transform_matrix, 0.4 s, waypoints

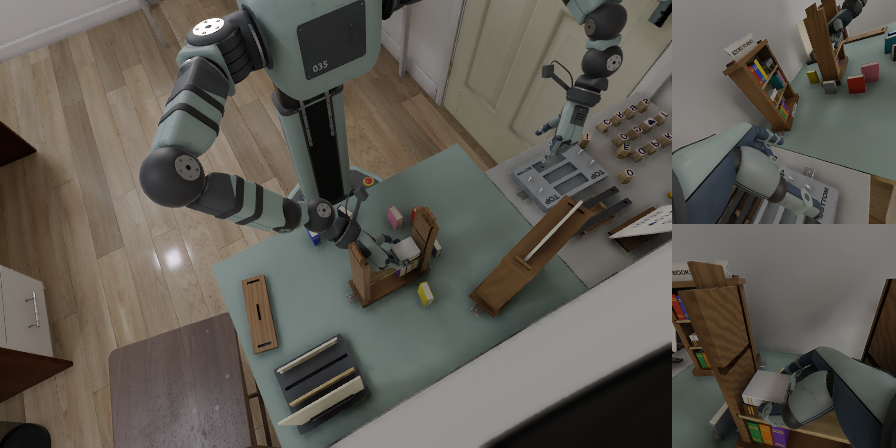R 495 -55 122, 13 77 -63, 99 -16 0, 25, tips 14 13 105, 13 63 105, 5 37 53, -9 35 47. L 440 365 140, -17 -25 -95, -82 58 -1, 57, tips 13 8 104, 13 -86 105, 5 -37 63, -8 -34 55. Base. Camera 744 -269 891, -44 14 -89, 47 88 -9
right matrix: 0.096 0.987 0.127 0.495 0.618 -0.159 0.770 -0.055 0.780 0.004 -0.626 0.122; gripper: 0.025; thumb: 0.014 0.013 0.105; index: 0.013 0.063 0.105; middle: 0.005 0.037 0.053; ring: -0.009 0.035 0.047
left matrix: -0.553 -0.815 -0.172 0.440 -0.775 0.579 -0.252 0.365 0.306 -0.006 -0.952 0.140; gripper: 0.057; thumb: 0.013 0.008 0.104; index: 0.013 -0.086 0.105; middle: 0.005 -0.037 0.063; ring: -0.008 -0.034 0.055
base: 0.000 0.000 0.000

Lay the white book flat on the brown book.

right matrix: 0.097 0.987 0.126 0.495 0.619 -0.159 0.769 -0.055 0.779 0.004 -0.627 0.121; gripper: 0.029; thumb: 0.014 0.009 0.105; index: 0.013 0.067 0.106; ring: -0.009 0.036 0.047
left matrix: -0.553 -0.815 -0.173 0.440 -0.775 0.579 -0.252 0.365 0.306 -0.006 -0.952 0.140; gripper: 0.039; thumb: 0.013 -0.004 0.104; index: 0.013 -0.074 0.105
